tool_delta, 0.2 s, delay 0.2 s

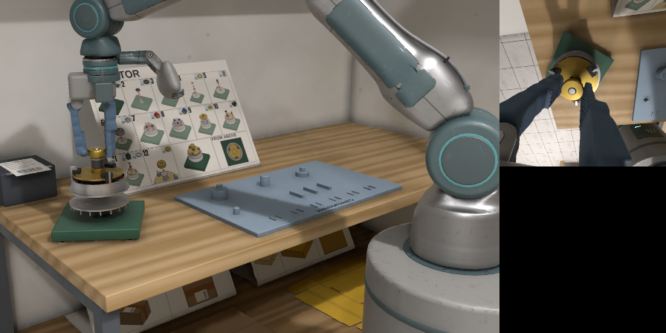R -274 305 1138, 0 100 -1, 95 0 30, 34. Base. Camera 460, 0 28 96, 100 -1 0

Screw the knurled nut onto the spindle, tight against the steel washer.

R493499500500500546467 B500500500
